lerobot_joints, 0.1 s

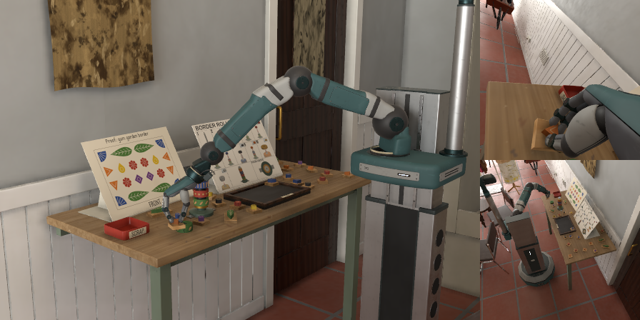R joints 40 60 75 7 11, 620 -438 68, 9 7 -99, 66 -75 1, 10, tips 15 33 124, 24 60 125, 7 55 125. Torso joints 736. Base. Camera 1841 895 674, -73 -64 -23, -66 75 0
{"j1.pos": 39.7, "j2.pos": 60.1, "j3.pos": 74.7, "j4.pos": 7.3, "j5.pos": 11.0, "grip.pos": 10, "thumb_x.pos": 15.3, "thumb_y.pos": 32.6, "thumb_z.pos": 124.4, "index_x.pos": 24.2, "index_y.pos": 59.8, "index_z.pos": 125.1, "middle_x.pos": 6.5, "middle_y.pos": 55.5, "middle_z.pos": 125.1, "t1.pos": 735.7, "forward.pos": 0.0, "left.pos": 0.0, "turn_left.pos": 0.0}

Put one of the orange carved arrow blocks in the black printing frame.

{"j1.pos": 39.9, "j2.pos": 51.8, "j3.pos": 90.7, "j4.pos": -0.1, "j5.pos": 10.9, "grip.pos": 0, "thumb_x.pos": 15.3, "thumb_y.pos": 37.2, "thumb_z.pos": 123.4, "index_x.pos": 23.4, "index_y.pos": 57.7, "index_z.pos": 124.7, "middle_x.pos": 6.4, "middle_y.pos": 54.0, "middle_z.pos": 125.1, "t1.pos": 735.6, "forward.pos": 0.0, "left.pos": 0.0, "turn_left.pos": 0.0}
